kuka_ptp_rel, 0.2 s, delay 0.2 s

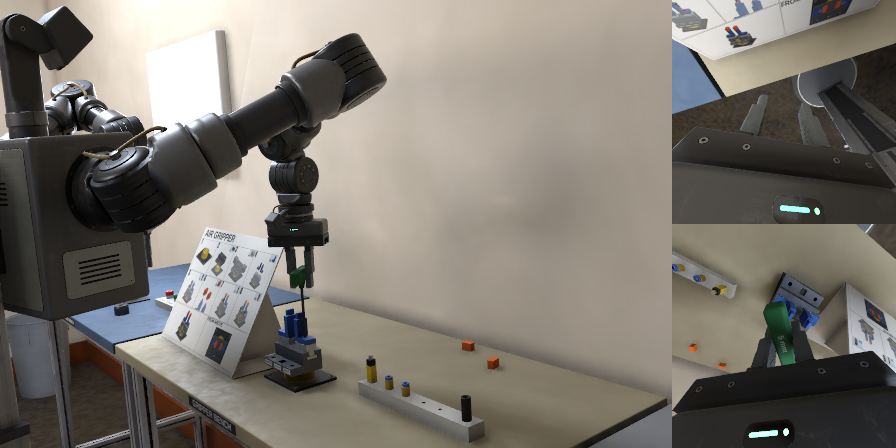R joints 119 29 -121 123 -63 13 -27, 450 -216 206, 0 0 -100, -44 90 0, 21. L joints 120 27 -110 139 -66 13 155, 370 183 227, 0 0 -100, -71 -70 0, 44. Torso joints 765. Base. Camera -523 -1140 500, 76 64 -14, 64 -77 -7

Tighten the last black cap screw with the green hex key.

R: PTP_REL {A1 -0.30, A2 0.47, A3 0.57, A4 -0.11, A5 -0.53, A6 0.23, A7 24.96}
R: GRIP(0.0)
L: PTP_REL {A1 0.08, A2 0.01, A3 0.04, A4 -0.03, A5 -0.01, A6 0.13, A7 -0.02}
